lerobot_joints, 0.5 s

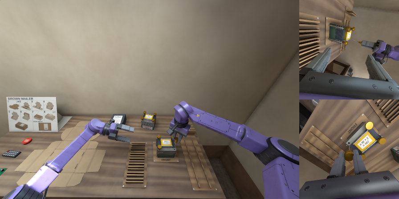R joints 78 57 105 110 45 119 -123, 477 -231 1046, 0 0 -100, 71 70 0, 24. L joints 53 33 126 75 100 85 -13, 552 40 1037, -16 -93 -34, -6 -34 94, 94. Torso joints 831. Base. Camera 138 -14 1566, 82 -13 -56, -16 -99 0
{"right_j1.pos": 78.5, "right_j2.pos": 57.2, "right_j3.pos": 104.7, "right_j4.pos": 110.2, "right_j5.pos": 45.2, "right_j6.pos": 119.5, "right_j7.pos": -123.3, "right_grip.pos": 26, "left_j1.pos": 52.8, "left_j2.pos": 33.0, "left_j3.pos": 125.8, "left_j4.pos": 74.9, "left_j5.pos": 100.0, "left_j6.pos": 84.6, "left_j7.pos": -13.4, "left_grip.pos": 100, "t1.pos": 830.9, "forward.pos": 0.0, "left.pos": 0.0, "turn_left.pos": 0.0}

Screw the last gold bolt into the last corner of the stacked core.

{"right_j1.pos": 75.8, "right_j2.pos": 57.1, "right_j3.pos": 104.0, "right_j4.pos": 109.9, "right_j5.pos": 45.1, "right_j6.pos": 116.4, "right_j7.pos": -121.9, "right_grip.pos": 0, "left_j1.pos": 52.8, "left_j2.pos": 33.0, "left_j3.pos": 125.9, "left_j4.pos": 74.9, "left_j5.pos": 100.0, "left_j6.pos": 84.6, "left_j7.pos": -13.4, "left_grip.pos": 100, "t1.pos": 830.9, "forward.pos": 0.0, "left.pos": 0.0, "turn_left.pos": 0.0}
